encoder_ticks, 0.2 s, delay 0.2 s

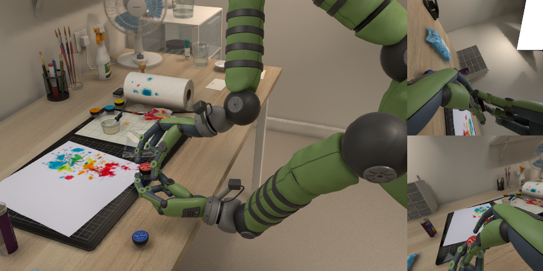R joints 39 38 23 133 28 -67 18, 610 -405 132, 69 11 -72, 24 -97 9, 33, tips 16 7 146, 15 75 143, 6 35 79. L joints -36 101 8 67 0 -79 75, 608 -407 112, 33 -91 26, -94 -33 2, 18, tips 16 -17 147, 15 -66 144, 6 -36 68. Torso joints 474. Camera 821 330 646, -37 -78 -50, -90 43 1
2490,2477,2313,3561,2370,1285,2251,33,16,7,146,15,75,143,6,35,79,1639,3201,2144,2805,2048,1154,2904,18,16,-17,147,15,-66,144,6,-36,68,474

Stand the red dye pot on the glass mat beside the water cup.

2420,2429,2300,3510,2583,1386,2011,32,15,7,146,15,75,143,6,35,79,1639,3202,2144,2805,2048,1154,2904,3,14,-21,147,15,-60,142,7,-35,67,474
